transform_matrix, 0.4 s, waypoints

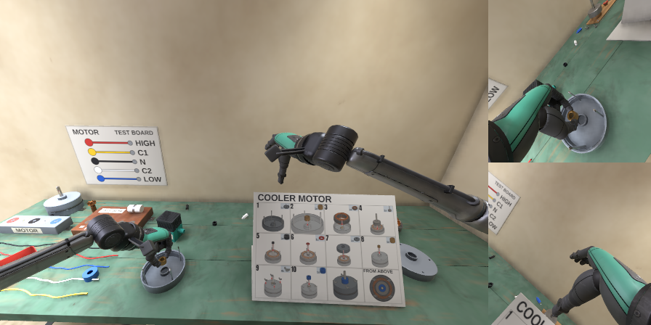R 602 -143 1178, 57 10 -82, 81 14 57, 96, tips 15 -12 123, 21 106 124, 4 106 125, -13 107 122, -28 104 102. L 553 205 881, 0 0 -100, -88 47 0, 8, tips 15 -31 124, 15 -63 125, 6 -45 63, -10 -43 56, -22 -42 51. Base. Camera 137 -9 1366, 92 -9 -37, -9 -100 1
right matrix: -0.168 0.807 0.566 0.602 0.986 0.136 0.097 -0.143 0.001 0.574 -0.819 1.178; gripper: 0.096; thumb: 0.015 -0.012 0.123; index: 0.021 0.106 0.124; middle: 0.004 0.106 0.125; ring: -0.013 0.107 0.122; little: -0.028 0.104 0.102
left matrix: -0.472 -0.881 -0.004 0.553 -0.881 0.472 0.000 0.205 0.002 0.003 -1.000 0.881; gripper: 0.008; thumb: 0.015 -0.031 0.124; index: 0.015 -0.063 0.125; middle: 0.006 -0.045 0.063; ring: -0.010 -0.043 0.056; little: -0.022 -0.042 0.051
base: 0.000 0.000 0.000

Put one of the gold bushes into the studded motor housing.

right matrix: -0.168 0.807 0.566 0.603 0.986 0.136 0.097 -0.144 0.001 0.574 -0.819 1.178
left matrix: -0.472 -0.882 -0.003 0.552 -0.882 0.472 0.001 0.205 0.001 0.003 -1.000 0.876; gripper: 0.000; thumb: 0.016 -0.040 0.122; index: 0.016 -0.055 0.123; ring: -0.010 -0.042 0.057; little: -0.021 -0.041 0.052
